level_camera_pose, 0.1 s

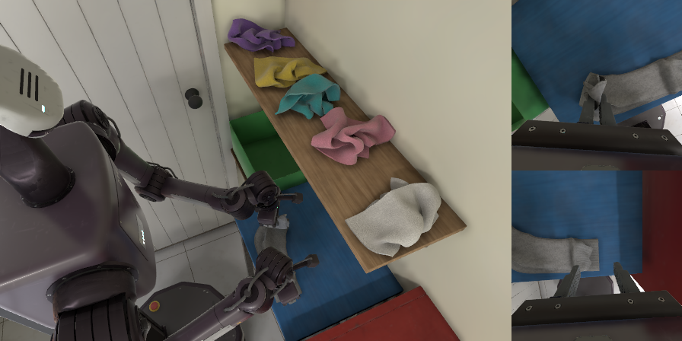R 42 908 287, 16 98 7, 38 0 -93, 56. L 21 909 499, 18 98 6, -20 10 -97, 8. Base. Camera 1800, -4 79 61, 100 5 0
R511727322516598507538500407056 L505727375518598506480510403008 B500500500

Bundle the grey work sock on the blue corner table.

L505729371523597509486512402007
